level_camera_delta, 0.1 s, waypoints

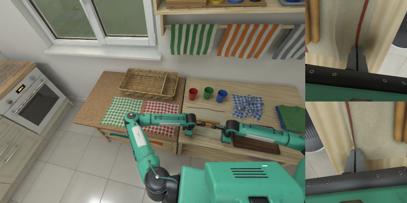R 383 1025 370, -1 100 1, 26 0 96, 1. L 154 1025 430, 1 100 1, -21 1 -98, 1. Base. Camera 1038, -9 80 59, 99 11 0

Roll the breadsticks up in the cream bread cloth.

R501502500499500499499 L499502501500499501501 B500501500
